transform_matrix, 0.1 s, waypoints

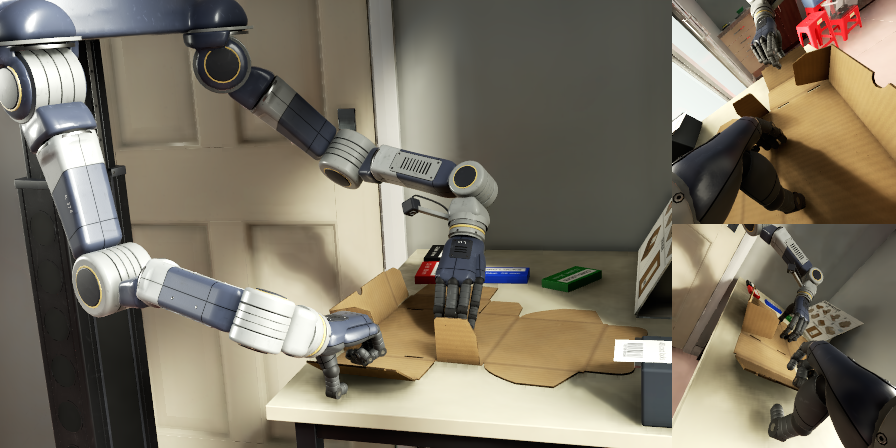R 506 -96 22, 6 42 -91, 13 90 42, 35, tips 15 13 112, 15 81 112, 6 44 74, -10 40 66, -22 39 60. L 528 167 16, -8 -3 -100, -25 97 -1, 76, tips 14 2 124, 21 -90 126, 3 -88 123, -12 -93 122, -27 -92 108. Base. Camera 1124 -1116 498, -52 83 -21, 85 51 -7
right matrix: -0.990 0.131 0.060 0.506 0.144 0.896 0.420 -0.096 0.001 0.424 -0.906 0.022; gripper: 0.035; thumb: 0.015 0.013 0.112; index: 0.015 0.081 0.112; middle: 0.006 0.044 0.074; ring: -0.010 0.040 0.066; little: -0.022 0.039 0.060
left matrix: -0.965 -0.250 -0.079 0.528 -0.249 0.968 -0.030 0.167 0.084 -0.009 -0.996 0.016; gripper: 0.076; thumb: 0.014 0.002 0.124; index: 0.021 -0.090 0.126; middle: 0.003 -0.088 0.123; ring: -0.012 -0.093 0.122; little: -0.027 -0.092 0.108
base: 0.000 0.000 0.000

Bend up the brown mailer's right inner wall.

right matrix: -0.990 0.130 0.060 0.506 0.143 0.897 0.417 -0.088 0.000 0.421 -0.907 0.019; thumb: 0.015 0.013 0.111; index: 0.016 0.082 0.112; middle: 0.006 0.044 0.075
left matrix: -0.964 -0.247 -0.101 0.523 -0.246 0.969 -0.024 0.166 0.104 0.002 -0.995 0.002; gripper: 0.073; thumb: 0.016 -0.004 0.125; index: 0.021 -0.091 0.126; middle: 0.004 -0.092 0.125; ring: -0.012 -0.092 0.122; little: -0.027 -0.093 0.108
